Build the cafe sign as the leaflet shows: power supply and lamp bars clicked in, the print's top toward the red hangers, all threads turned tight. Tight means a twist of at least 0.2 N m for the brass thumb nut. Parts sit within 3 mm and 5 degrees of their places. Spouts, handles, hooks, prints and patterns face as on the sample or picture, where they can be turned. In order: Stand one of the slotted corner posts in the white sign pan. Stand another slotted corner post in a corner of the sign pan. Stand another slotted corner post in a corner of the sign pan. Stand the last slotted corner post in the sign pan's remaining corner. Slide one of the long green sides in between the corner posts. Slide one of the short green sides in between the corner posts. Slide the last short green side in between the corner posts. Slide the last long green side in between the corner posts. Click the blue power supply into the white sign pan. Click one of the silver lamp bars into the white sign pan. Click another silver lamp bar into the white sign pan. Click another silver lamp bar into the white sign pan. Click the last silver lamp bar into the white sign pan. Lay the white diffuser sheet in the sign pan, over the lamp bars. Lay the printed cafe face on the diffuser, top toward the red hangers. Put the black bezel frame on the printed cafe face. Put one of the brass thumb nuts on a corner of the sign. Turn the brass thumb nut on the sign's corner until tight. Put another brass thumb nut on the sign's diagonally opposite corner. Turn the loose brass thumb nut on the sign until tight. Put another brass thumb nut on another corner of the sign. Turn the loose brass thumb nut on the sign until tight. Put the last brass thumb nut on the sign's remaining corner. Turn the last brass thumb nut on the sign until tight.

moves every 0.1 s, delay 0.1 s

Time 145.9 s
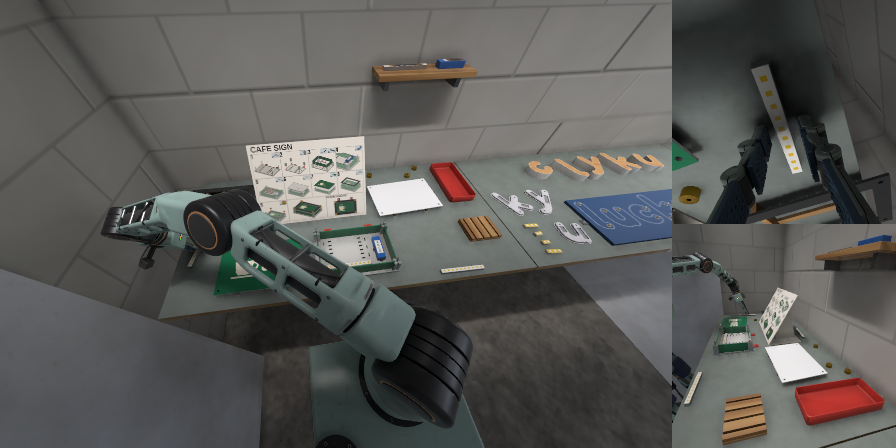C551 R373665358500592539400499501032e453571308 E492550

R500500500
hold
hold
hold
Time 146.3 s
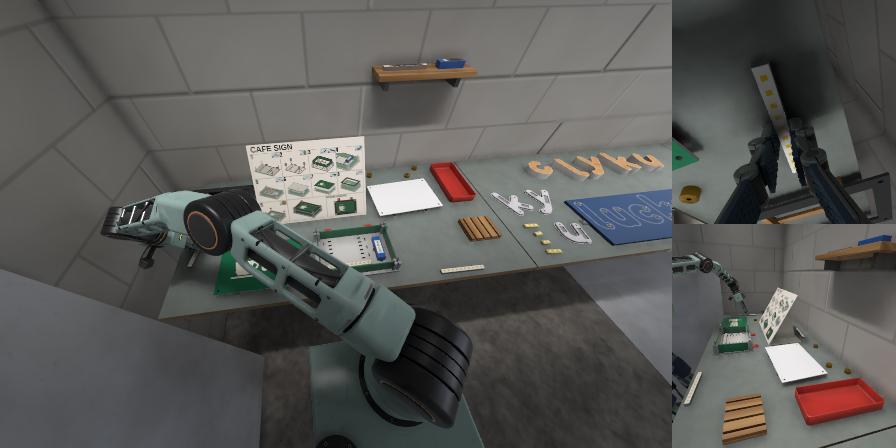C551 R373665358500592539400500501013e453571308 E492550

hold
hold
R505494500500502500500
R513489500500504500500
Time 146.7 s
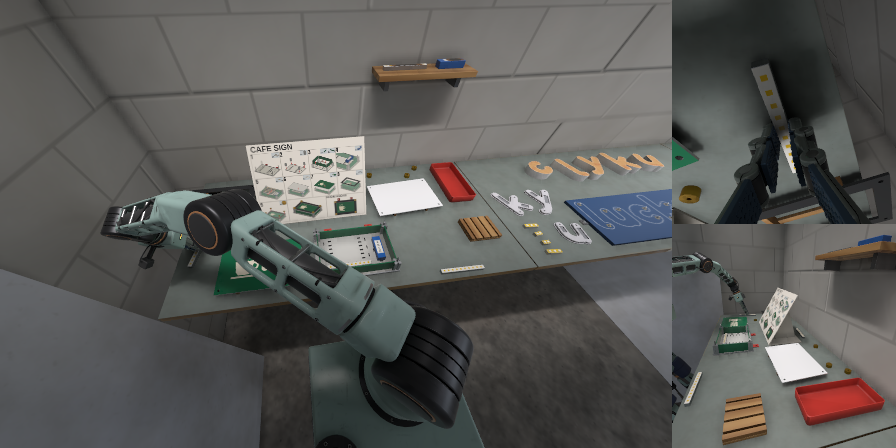C551 R373665358500592539400499501012e453571308 E492550

R528484500500508500500
R542482500499513500500e522461511
R551481501499516500500
R554483501499516499500
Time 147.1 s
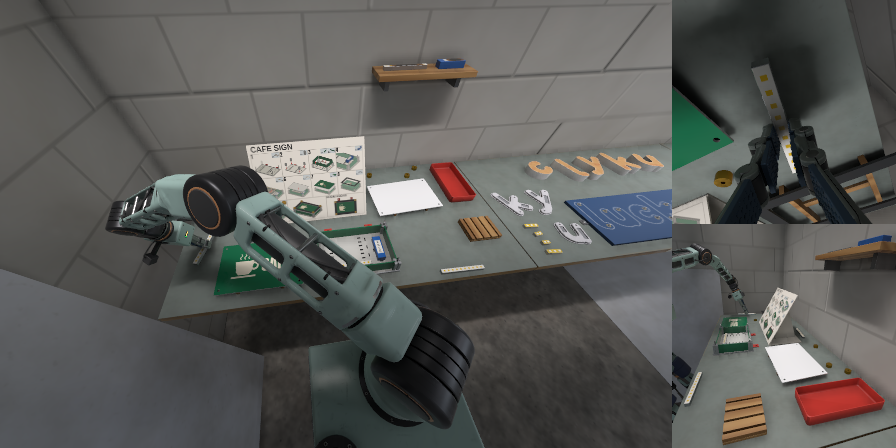C551 R385659358504592539401499513012e459558311 E492550

R556486500500517499500
R557487500500518499500
R556488500499518499500
R556489500499518499500
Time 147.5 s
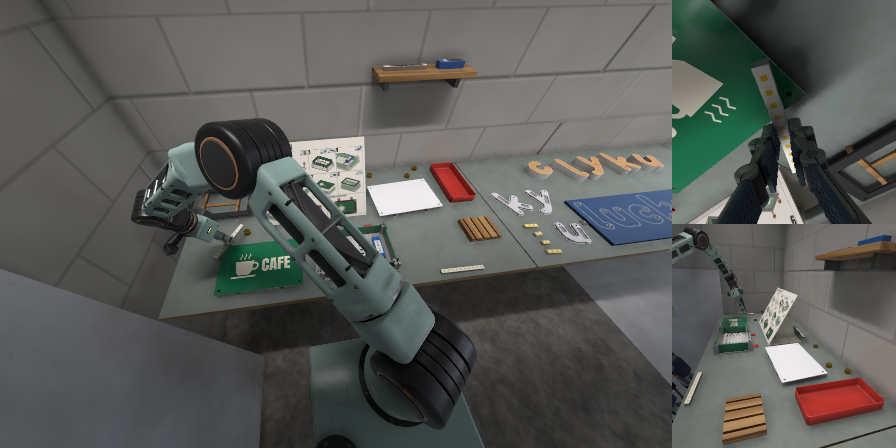C551 R408653358512592537407498537012e470541312 E492550

R557490500499518499500
R556490500499518499500
R556491500499518499500
R556492500500518499500
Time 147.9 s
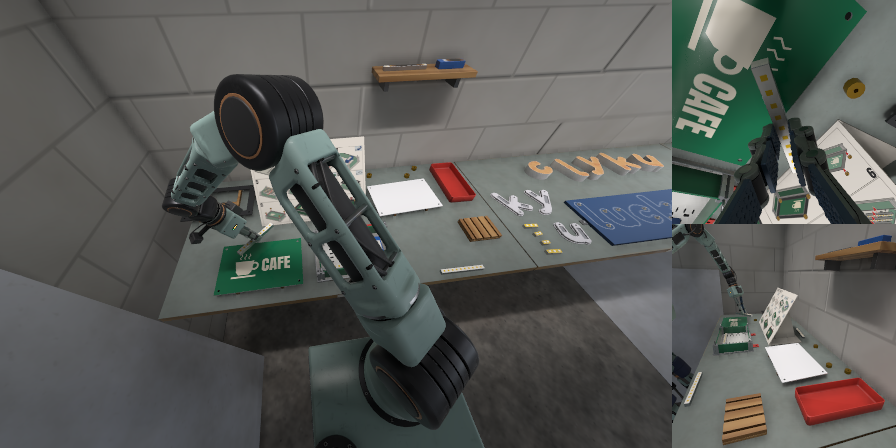C551 R432648359521592532420498559012e482530311 E492550

R557493500500517499500
R557493500500518499500
R556494500499518499500
R556496500499518499500
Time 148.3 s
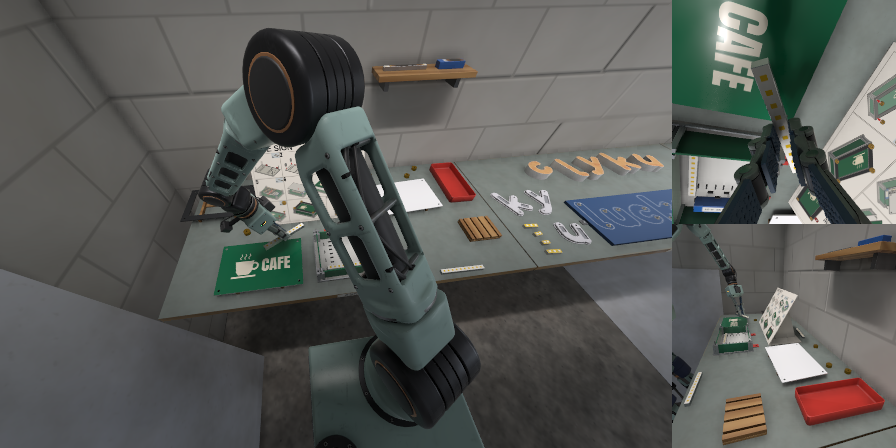C551 R457645359529592525438498578012e492521309 E492550

R556498500500517499500
R556499500500517499500
R556501500500517499500
R555504501500517500500
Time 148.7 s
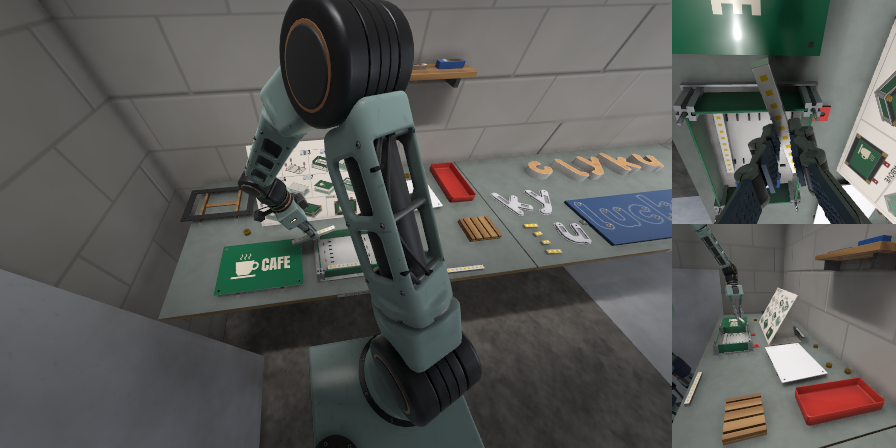C551 R481644359535592516460499592012e502516307 E492550

R550510500500516500500
R540514500500512500500
R525515500500507499500
R512514499500504499500
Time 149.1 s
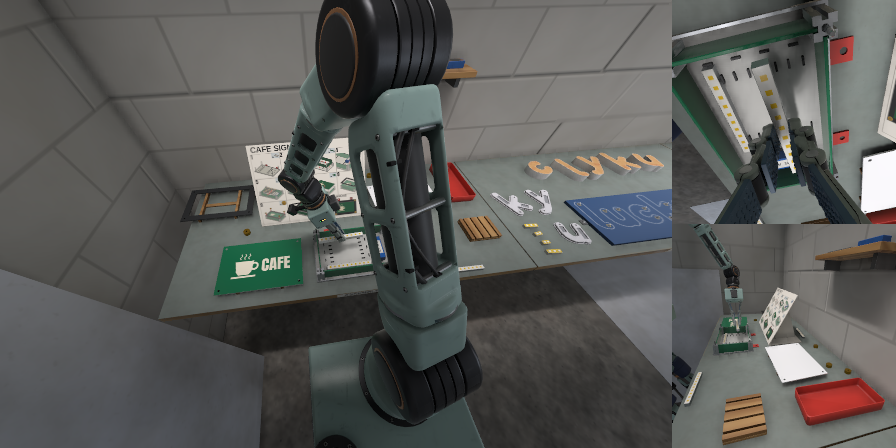C551 R502648359537592508482499598012e508515309 E492550

R503508500
R500502500
hold
hold
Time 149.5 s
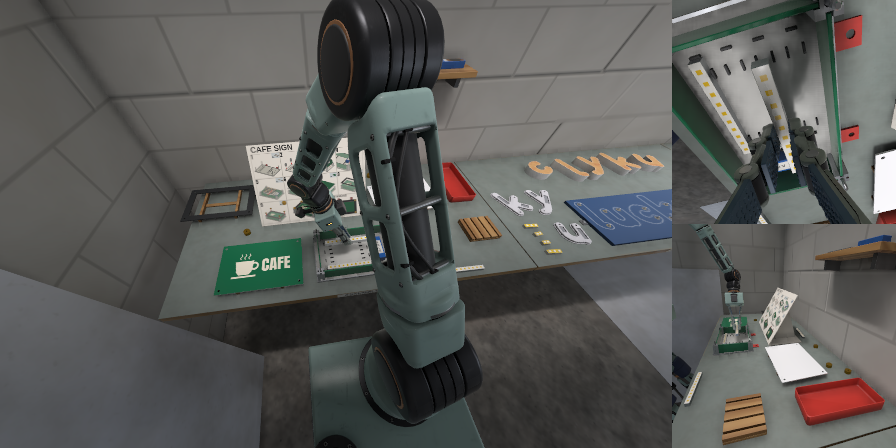C551 R506652359538592507485499599012e508517312 E492550

R499507500
R499514500500499500500
R500520500
R500522500
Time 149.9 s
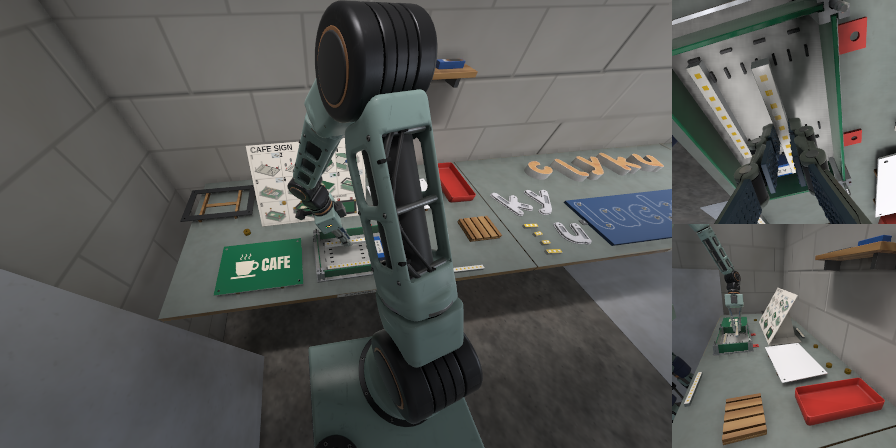C551 R506655359538592507485499599012e507519313 E492550

R500519500
R500514500
R500510500
R500509500
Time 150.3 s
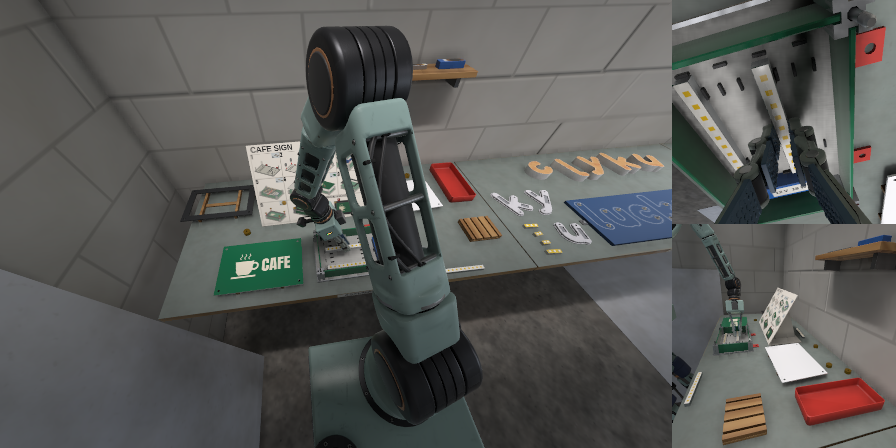C551 R506663359538592507485499599012e504523318 E492550

R502509500
R502512500
R503514500
R503515500
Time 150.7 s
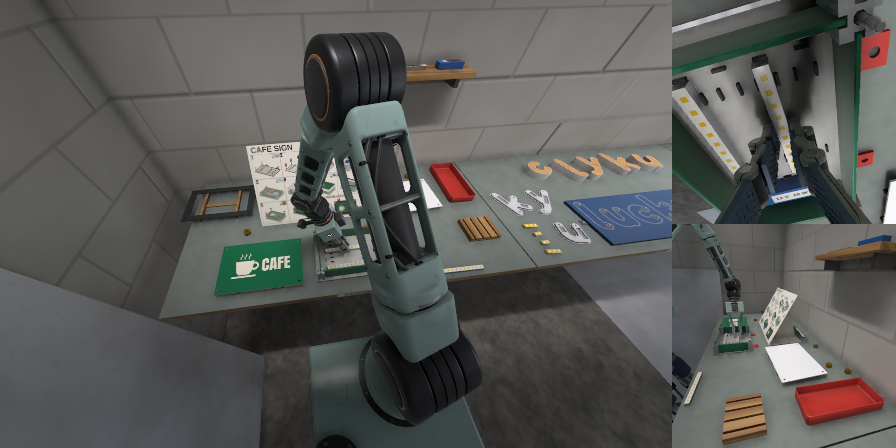C550 R505664360538592507485498599012e503524319 E492550

hold
hold
R503513500
R502510500
